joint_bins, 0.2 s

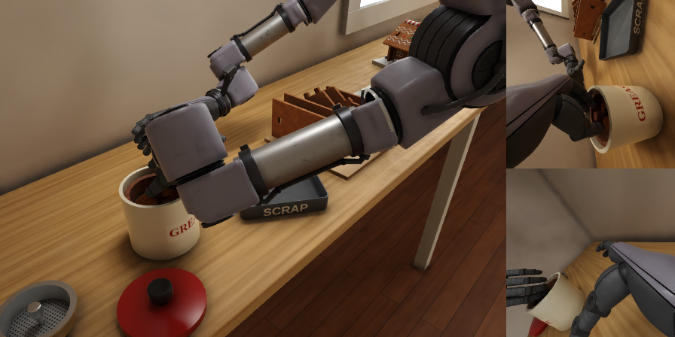R joints -18 8 76 118 -41 -45, 329 -107 917, 25 93 -28, 97 -26 0, 96, tips 15 -38 107, 29 132 105, 5 134 106, -19 133 102, -45 125 81. L joints -9 2 79 -121 70 24, 363 57 942, 57 -33 -75, 50 86 0, 29, tips 15 -25 124, 22 -69 125, 5 -69 125, -13 -68 122, -33 -69 109. Torso joints 786. Base. Camera 316 600 1321, -16 -81 -56, -98 20 -1

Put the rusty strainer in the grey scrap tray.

128 128 128 128 128 128 255 128 128 128 128 128 128 128 128 128 128 128 128 128 128 128 131 127 119 129 125 123 54 128 126 128 128 129 128 128 129 128 128 130 128 128 130 128 128 128 128 128
